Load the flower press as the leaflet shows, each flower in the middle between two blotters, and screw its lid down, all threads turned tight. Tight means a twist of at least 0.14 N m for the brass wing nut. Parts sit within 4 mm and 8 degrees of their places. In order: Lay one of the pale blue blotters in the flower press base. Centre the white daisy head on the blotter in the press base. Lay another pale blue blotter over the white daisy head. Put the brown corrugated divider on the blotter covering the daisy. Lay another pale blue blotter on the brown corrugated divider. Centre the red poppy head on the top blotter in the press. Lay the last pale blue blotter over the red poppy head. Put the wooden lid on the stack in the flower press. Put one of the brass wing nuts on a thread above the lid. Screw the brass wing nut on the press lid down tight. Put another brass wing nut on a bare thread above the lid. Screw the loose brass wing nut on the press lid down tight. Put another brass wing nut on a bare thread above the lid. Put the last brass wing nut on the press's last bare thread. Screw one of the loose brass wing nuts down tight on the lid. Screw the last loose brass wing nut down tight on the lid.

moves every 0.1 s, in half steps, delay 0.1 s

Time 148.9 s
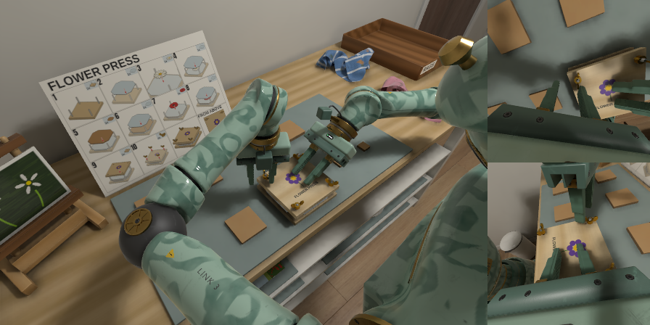C546 R527635364435559452441500580031e634610401 L504633361500600501600500507036e464593304

L462500507
L472500523
L485500535
L496500541
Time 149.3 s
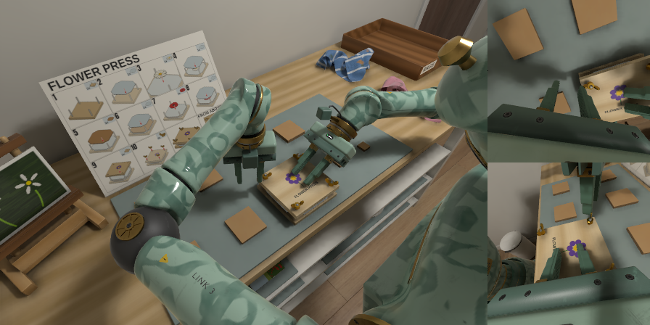C546 R527635364435559452441500580031e634610401 L498633364500600500600500507036e462592302

L500500540
L515500532
L530500520
L538500506
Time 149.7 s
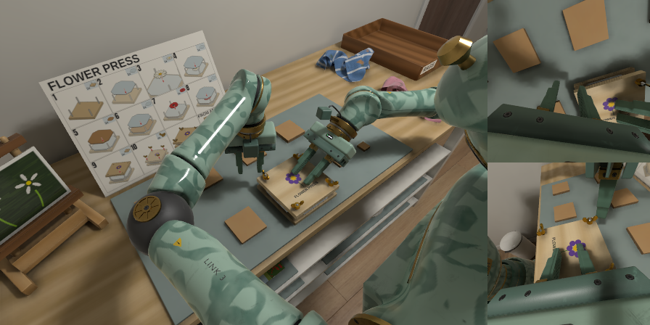C546 R527635364435559452441500580031e634610401 L499634371500600500600500507035e466590308

L538500493
L527500479
L514500467e486514485
L505500458e480516477
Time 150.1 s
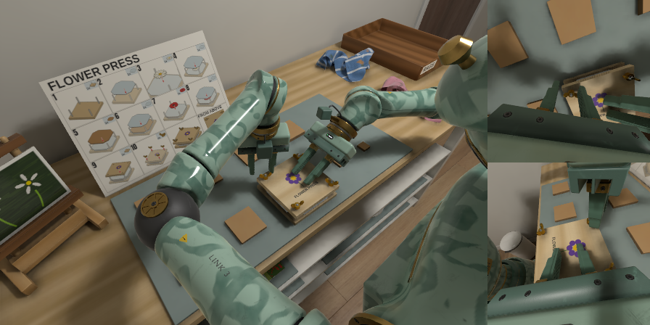C546 R527635364435559452441500580031e634610401 L506634369499600500600501507036e468591309

L498500458
L485498468
L472500481
L462500494
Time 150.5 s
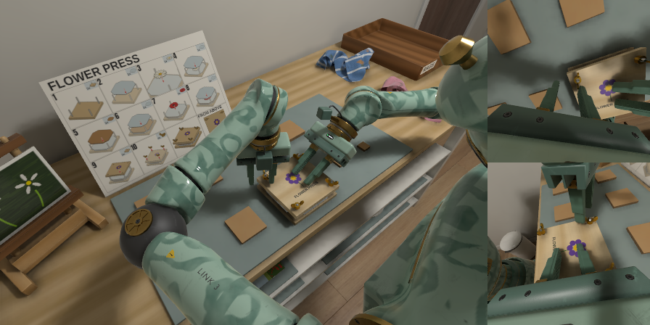C546 R527635364435559452441500580031e635610401 L504633361500600501600500507036e464593304

L460500507
L472500523
L487500536
L496500541
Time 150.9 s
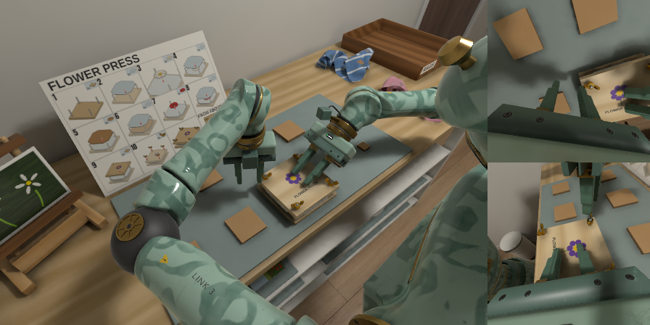C546 R527635364435559452441500580031e634610401 L498634364500600500600500507036e462592302

L500500540
L515500532
L530500520
L537500507
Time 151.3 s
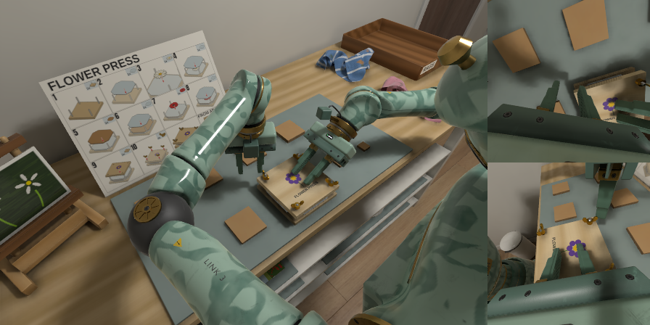C546 R527635364435559452441500580031e634610401 L500634371500600500600500507035e466590308

L537500495
L527500479
L514500467500498500497
L508502475501486498500
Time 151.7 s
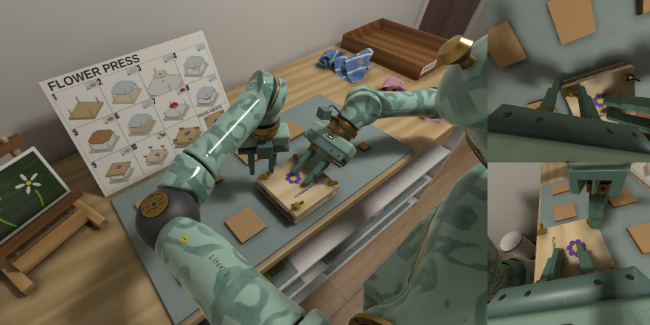C546 R527635364435559452441500580031e634610401 L506634369499600500600501507033e468591310

L507504490499474497497
L507506498498468499500e501502503
L506506500500470500497
L504502499500482500500
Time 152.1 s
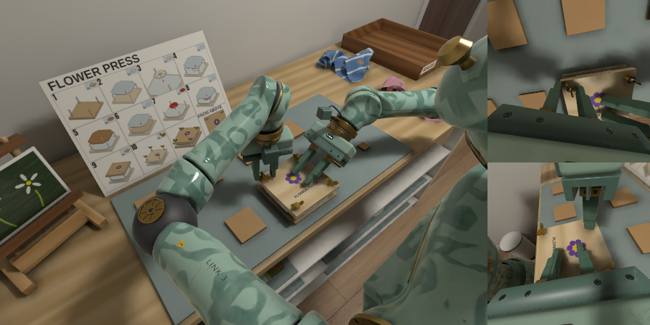C546 R527635364435559452441500580031e634611401 L507635367500600500597500526027e467593308

L500500500500494500497
hold
L500500500500500500497
hold
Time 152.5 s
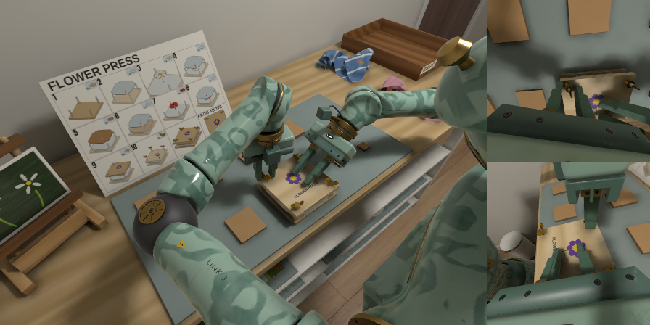C546 R527635364435559452441500580031e634611401 L508635367500600500595500531021e467593308

L500500500500500500497
hold
L500500500500500500497
hold
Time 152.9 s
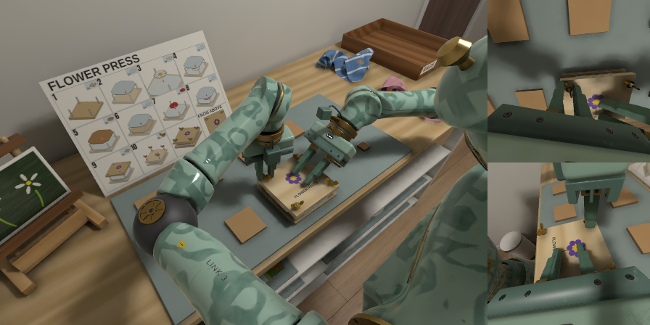C546 R527635364435559452441500580031e634611401 L508635367500600500595500531015e467593308

L500500500500506500497
L500500500500544500500
L497500501500586500497
L497498501500606500500
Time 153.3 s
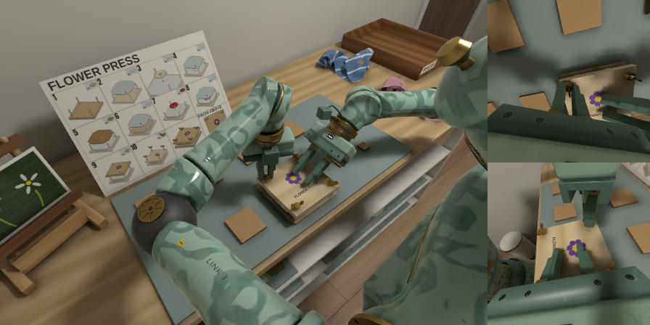C546 R527635364435559452441500580031e634611401 L508635367500600500599500510012e467592308

L497498501499604502500e498476499
L497498501499568502500
hold
hold
